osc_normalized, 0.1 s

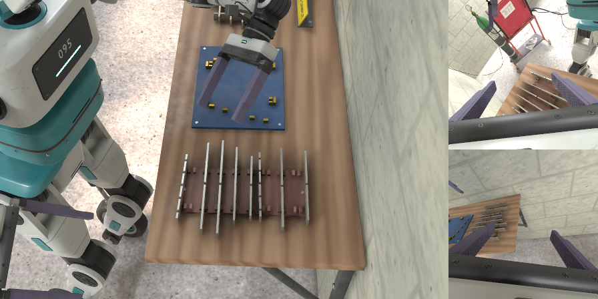R 359 -361 1077, 72 42 -55, 24 -89 -38, 128. L 464 63 1055, -20 -81 -55, -79 47 -40, 128. Base. Camera 760 -673 1921, -23 57 -79, 94 34 -2

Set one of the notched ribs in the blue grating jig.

[0.000, 0.000, 0.000, 0.000, 0.000, 0.000, -1.00, 0.002, 0.004, 0.004, 0.000, 0.000, 0.000, -1.00, 0.033, 0.001, -0.033]
